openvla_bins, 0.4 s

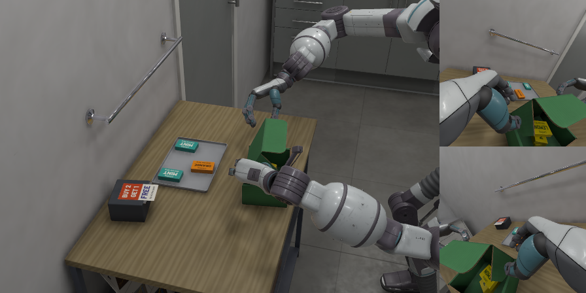R 147 -86 1757, -8 97 -22, -100 -8 0, 40, tips 21 28 153, 30 88 155, 6 88 155. L 105 75 1537, 15 8 99, 97 20 -16, 40, tips 21 -28 153, 30 -88 154, 5 -89 155. Base. Camera 1128, -2 -81 -59

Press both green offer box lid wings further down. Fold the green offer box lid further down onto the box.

139 122 111 127 134 170 85 128 128 128 128 128 128 128 128 128 141 114 125 137 87 134 86 128 128 128 128 128 128 128 128 128 128 128 128
